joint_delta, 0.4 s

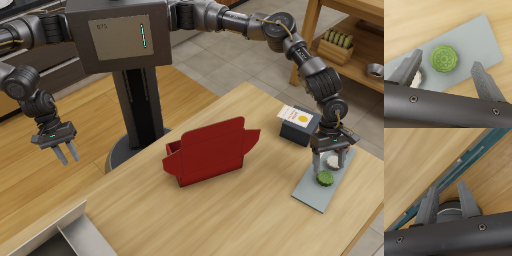R joints 112 41 -115 124 -57 -10 -11, 516 -212 110, 33 21 -92, 5 -98 -21, 30. L joints 102 48 -127 47 -49 21 -75, 679 616 82, 40 4 -92, 8 -100 0, 76. Torso joints 658. Base. Camera 1230 106 938, -68 9 -73, 16 99 -3

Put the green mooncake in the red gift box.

R500501500502500499500500 L426487511455554509502503 B500500500
